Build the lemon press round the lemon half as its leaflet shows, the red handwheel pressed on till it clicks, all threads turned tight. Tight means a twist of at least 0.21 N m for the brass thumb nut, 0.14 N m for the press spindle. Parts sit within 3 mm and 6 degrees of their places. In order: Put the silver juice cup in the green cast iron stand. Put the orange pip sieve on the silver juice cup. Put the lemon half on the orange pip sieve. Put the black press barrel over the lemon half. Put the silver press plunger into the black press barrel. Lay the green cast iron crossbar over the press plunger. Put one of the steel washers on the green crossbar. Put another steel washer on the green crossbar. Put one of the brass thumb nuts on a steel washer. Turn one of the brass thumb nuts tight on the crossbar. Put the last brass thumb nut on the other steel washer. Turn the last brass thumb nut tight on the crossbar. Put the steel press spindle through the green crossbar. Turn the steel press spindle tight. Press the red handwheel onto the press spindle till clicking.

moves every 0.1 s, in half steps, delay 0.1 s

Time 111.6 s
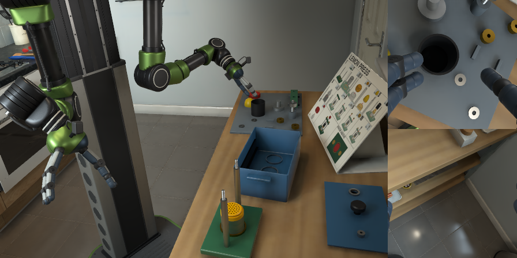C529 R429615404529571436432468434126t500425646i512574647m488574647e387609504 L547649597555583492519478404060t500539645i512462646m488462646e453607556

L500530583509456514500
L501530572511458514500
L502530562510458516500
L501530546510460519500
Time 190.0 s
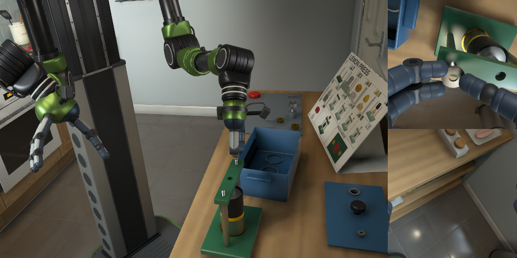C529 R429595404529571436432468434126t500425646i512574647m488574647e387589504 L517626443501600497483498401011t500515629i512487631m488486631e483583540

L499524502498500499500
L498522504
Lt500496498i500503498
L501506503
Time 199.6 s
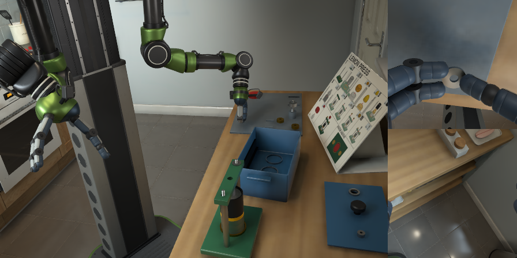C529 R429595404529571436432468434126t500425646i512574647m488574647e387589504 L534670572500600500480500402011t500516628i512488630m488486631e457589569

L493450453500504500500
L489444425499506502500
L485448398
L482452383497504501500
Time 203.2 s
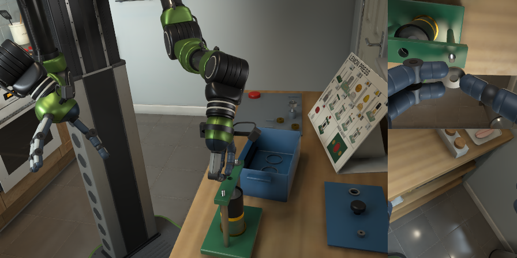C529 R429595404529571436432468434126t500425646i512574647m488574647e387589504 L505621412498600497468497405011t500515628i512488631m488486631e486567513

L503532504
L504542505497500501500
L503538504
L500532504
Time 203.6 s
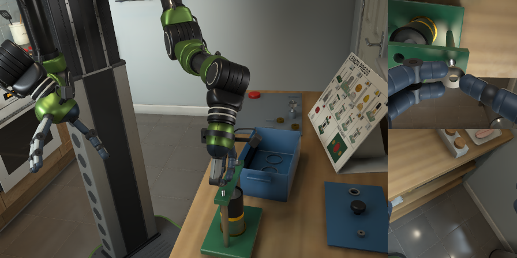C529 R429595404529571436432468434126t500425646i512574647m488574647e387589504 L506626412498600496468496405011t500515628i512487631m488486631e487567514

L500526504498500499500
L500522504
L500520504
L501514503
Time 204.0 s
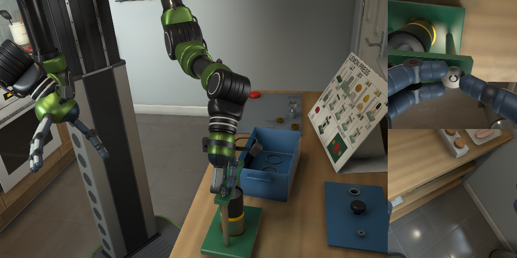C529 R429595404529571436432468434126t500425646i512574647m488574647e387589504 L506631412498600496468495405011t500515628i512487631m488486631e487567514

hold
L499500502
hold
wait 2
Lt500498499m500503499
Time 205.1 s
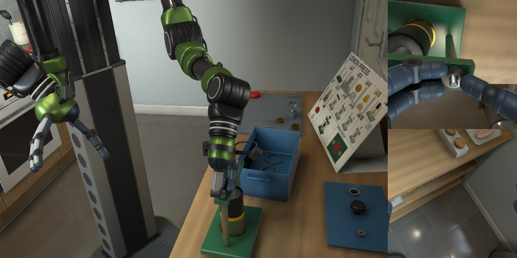C529 R429595404529571436432468434126t500425646i512574647m488574647e387589504 L506633412498600495468495405014t500516628i512486631m488485631e487567514

Lt500505500i500493500m500492500
Lt500503501m500492500
Lt500502501
Lm500496500
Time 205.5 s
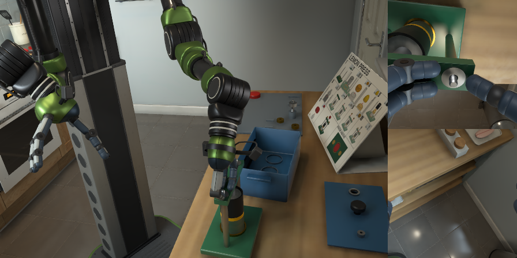C529 R429595404529571436432468434126t500425646i512574647m488574647e387589504 L506633412498600495468495405025t500521629i512480630m488478631e487567514

Li500498500
Lm500499500
hold
Lm500501500
hold
Lm500502500
hold
Lm500502500
L500498504
Li500500501
hold
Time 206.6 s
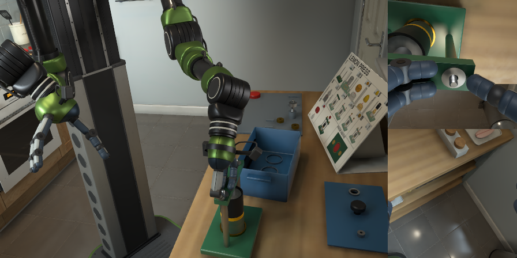C529 R429595404529571436432468434126t500425646i512574647m488574647e387589504 L506633412498600495468495405027t500522629i512478631m488478630e487567514

L500498504
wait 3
L500488504
L500476504
L501468503
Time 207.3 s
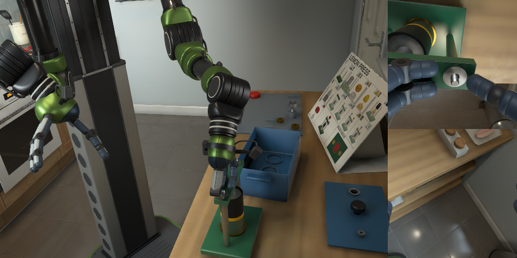C529 R429595404529571436432468434126t500425646i512574647m488574647e387589504 L506631413498600496468495405027t500522629i512478631m488478630e486568514

L501468503i500500499
L501478503
hold
hold
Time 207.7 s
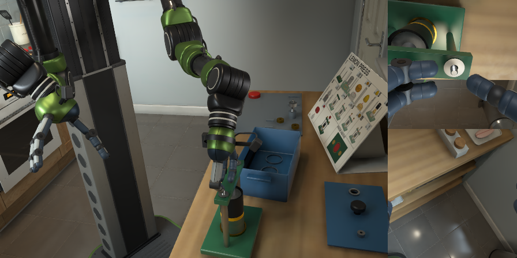C529 R429595404529571436432468434126t500425646i512574647m488574647e387589504 L506627413498600495468495405026t500522629i512478630m488478630e486568515

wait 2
Lt500503503i500498503m500498503
Lt500514511i500487511m500487511
Lt500533517i500468517m500468517
Lt500544514i500460514m500460514
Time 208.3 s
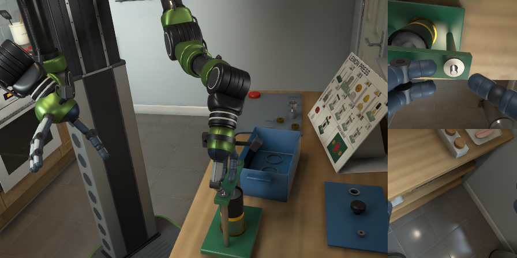C529 R429595404529571436432468434126t500425646i512574647m488574647e387589504 L506627413498600495468495405034t500526633i512475634m488475634e486568514

Lt500538506i500465506m500465506
hold
Lt500510498i500487498m500487498
hold
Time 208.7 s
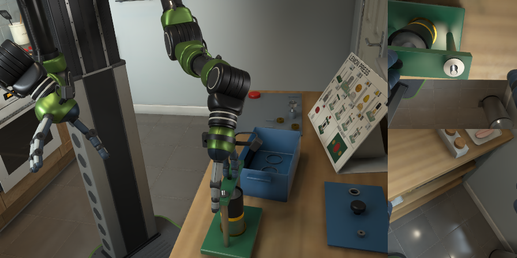C529 R429595404529571436432468434126t500425646i512574647m488574647e387589504 L506627413498600495468495405122t500572647i512433648m488433648e486568514

hold
L501492507501500489500t500492500i500509500m500509500
L503486515501502476500t500488500i500512500m500512500
L511480535500502466500i500511500m500511500
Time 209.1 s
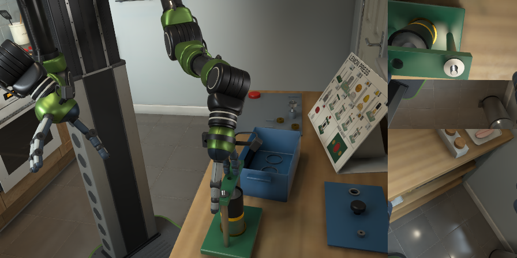C529 R429595404529571436432468434126t500425646i512574647m488574647e387589504 L506627413501600496468496405122t500571646i512432647m488432647e485569515

L520478553498504461500t500490499i500510499m500510499
L529482569494502463500t500490500i500511500m500511500
L534484578493504465500t500489500i500511500m500511500
L541490586491504469500t500489500i500512500m500512500
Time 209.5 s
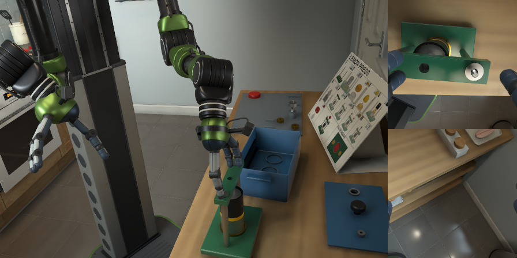C529 R429595404529571436432468434126t500425646i512574647m488574647e387589504 L510624420521598494466501406098t500559646i512444647m488444647e481575523

L546494594491504470500t500489500i500511500m500511500
L553500606489502469500t500489500i500511500m500511500
L555504616486502470500t500489500i500512500m500512500
L556512622487502473500t500489500i500512500m500512500
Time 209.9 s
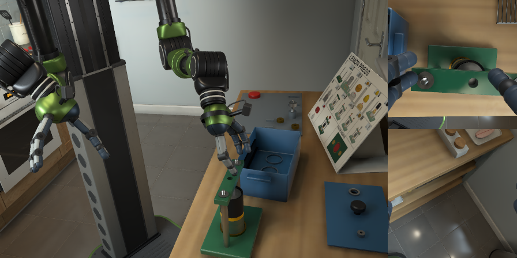C529 R429595404529571436432468434126t500425646i512574647m488574647e387589504 L518622436538592487464502407072t500546646i512457647m488457647e478584541

L558518622488502476500t500488500i500512500m500512500
L558524622489502478500t500493500i500505500m500505500
L556526622490502481500t500495500i500505500m500505500
L556530622492500485500t500497499
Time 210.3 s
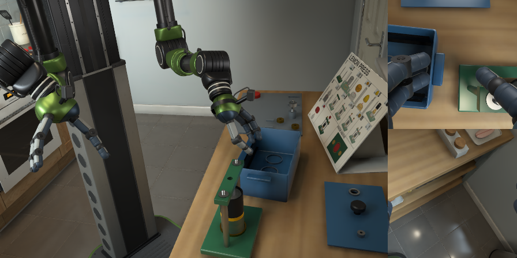C529 R429595404529571436432468434126t500425646i512574647m488574647e387589504 L529625457551583479463500407046t500533646i512469647m488469647e472589563

L556530619493500487500t500494499i500505499m500505499
L556532619494498490500t500497499i500502499m500502499
L555532621t500499500i500500499m500500499
L555530621i500499500m500499500
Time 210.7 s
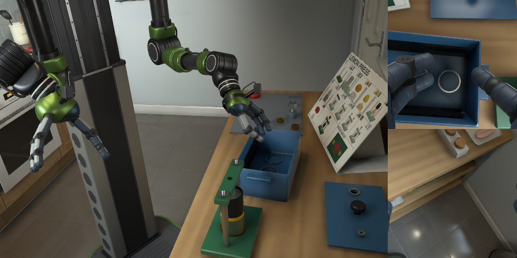C529 R429595404529571436432468434126t500425646i512574647m488574647e387589504 L539630477557578475462498407038t500528645i512473646m488473646e464589578

L552530621
L550530621500498500500
L548532621501496503500
L545532622
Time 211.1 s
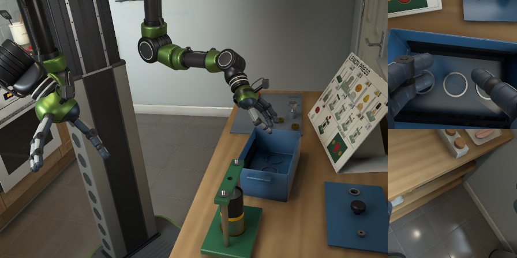C529 R429595404529571436432468434126t500425646i512574647m488574647e387589504 L549636499558577474463497407039t500529645i512472646m488472646e455588582

L544532624503496504500
L541532625503494506500
L539532624505492507500
L537532625505492507500
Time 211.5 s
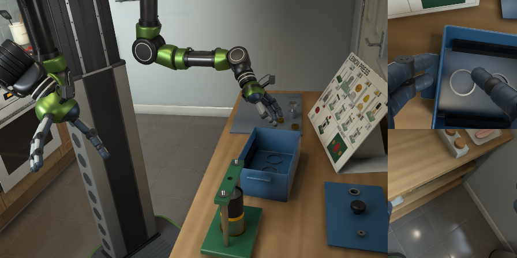C529 R429595404529571436432468434126t500425646i512574647m488574647e387589504 L558642523556579476465497406039t500529645i512472646m488472646e451588576

L534532626504492509500
L533532627506492510500
L533532627508492511500
L531534627507492513500
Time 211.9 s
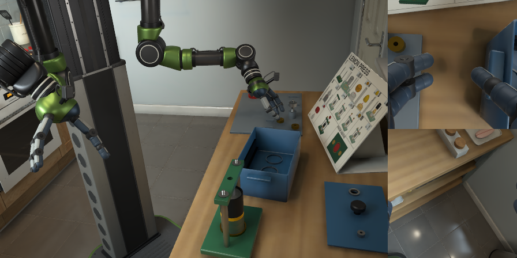C529 R429595404529571436432468434126t500425646i512574647m488574647e387589504 L564647542554582480469497405039t500529645i512472646m488472646e454589572

L530538626507490513500
L527542618508490515500
L523544604509490518500
L517540576509490518500
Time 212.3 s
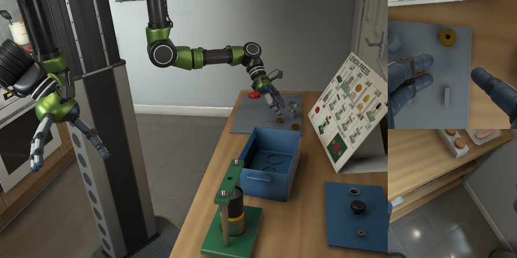C529 R429595404529571436432468434126t500425646i512574647m488574647e387589504 L569654564548586485474498403039t500529645i512472646m488472646e464590571

L509534548508490515500
L504522522
hold
hold
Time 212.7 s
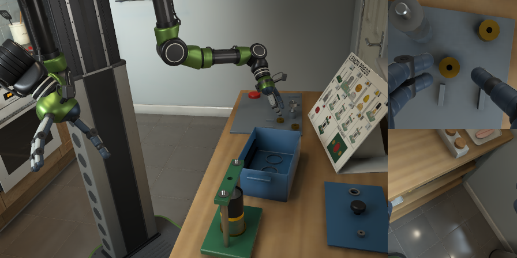C529 R430595404529571436432468434126t500425646i512574647m488574647e387589504 L572661574541591491479499402039t500529645i512472646m488472646e472590573

hold
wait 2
L497500501
hold
L496500500
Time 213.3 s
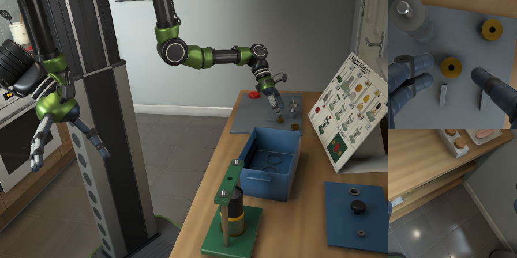C529 R429595404529571436432468434126t500425646i512574647m488574647e387589504 L572661575541591491480500402039t500529645i512472646m488472646e472590573

hold
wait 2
L503504499501500512500
L506510497504500522500
L511516497506500532500
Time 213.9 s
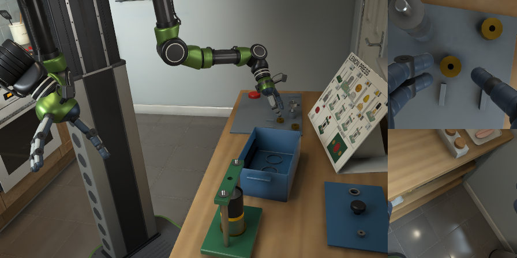C529 R429595404529571436432468434126t500425646i512574647m488574647e387589504 L571662574539592492480500402039t500529645i512472646m488472646e473589573

L509520496508500538500t500498500i500502500m500502500
L510520498507500539500t500497500
L507520499507500539500t500498500
L504522500507500535500t500496499i500503500m500503500
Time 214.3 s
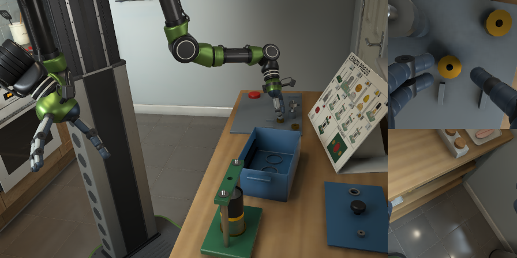C529 R429595404529571436432468434126t500425646i512574647m488574647e387589504 L573665574519598496480500402037t500527645i512473646m488473646e484588575

L500522500506500528500t500500501i500499500m500499500
L497522501t500501500i500500501m500500501
L497518501
L497512501t500501500
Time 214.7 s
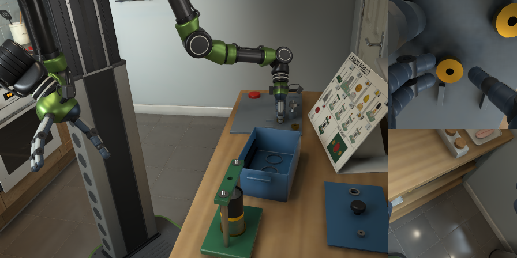C529 R430595404529571436432468434126t500425646i512574647m488574647e387589504 L573670574501600499480499402035t500526645i512474647m488474647e496585577

L500504500500500500500
hold
Lt500496500i500505500m500505500
Lt500495500i500506500m500506500
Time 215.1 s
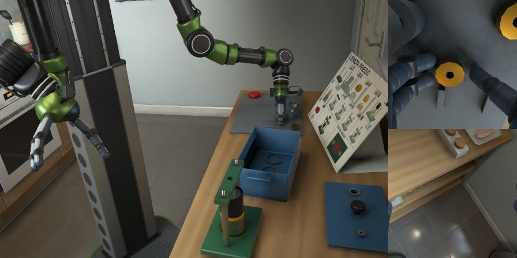C529 R429594404529571436432468434126t500425646i512574647m488574647e387589504 L573671574500600499480499402035t500527645i512474647m488474647e497585577

L497500501t500495500i500506500
Lt500495500i500506500m500506500
Lt500495500i500506500m500506500
Lt500498500i500506500m500506500
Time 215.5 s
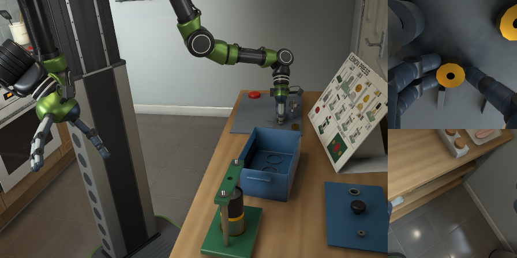C529 R429595404529571436432468434126t500425646i512574647m488574647e387589504 L573671574501600499480500402025t500522645i512480647m488480647e497585577

Lt500497499i500503499m500503499
Lt500492497i500506497m500506497
Lt500487495i500509496m500509496
Lt500487495i500510496
Lt500487495m500510497
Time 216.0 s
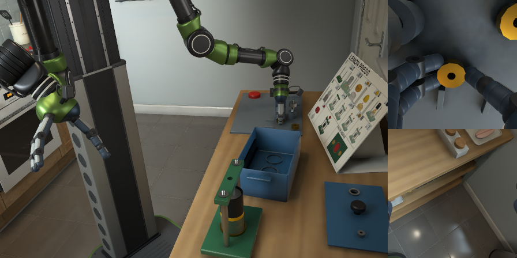C529 R429595404529571436432468434126t500425646i512574647m488574647e387589504 L573671574500600499480500402020t500520645i512483647m488482646e497585577

L498492499
L498484499t500488496
L498472499i500510497
L497464501
